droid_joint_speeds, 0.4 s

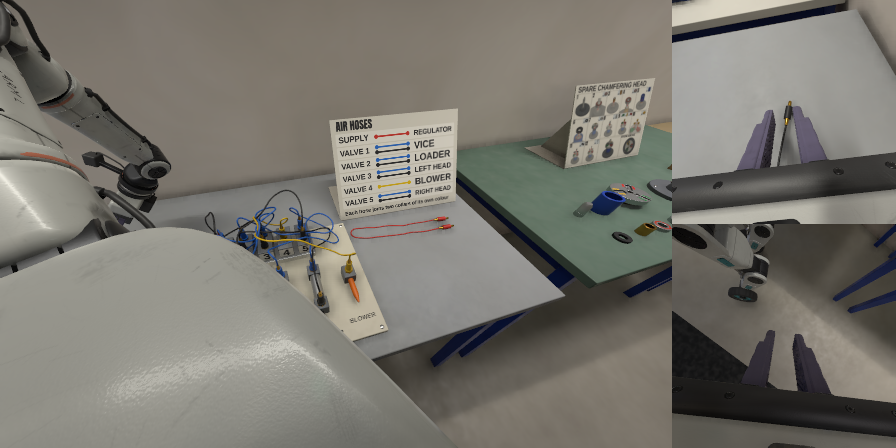R joints 103 107 -86 109 113 -105 99, 270 -462 195, 0 34 -94, 100 0 0, 27. L joints -4 121 -70 93 92 -55 -39, -6 758 78, -62 36 -70, 51 86 0, 27. Torso joints 340. Base. Head 45 45. Camera 127 57 511, 50 50 -71, 71 -71 0

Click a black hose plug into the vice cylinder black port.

[0.00, 0.00, 0.00, 0.00, 0.00, 0.00, 0.00, 0.79, 0.00, 0.16, -0.17, 0.54, -0.81, 0.37, 0.42, 0.79, 0.000, 0.000, 0.000, 0.000, 0.00, 0.00]
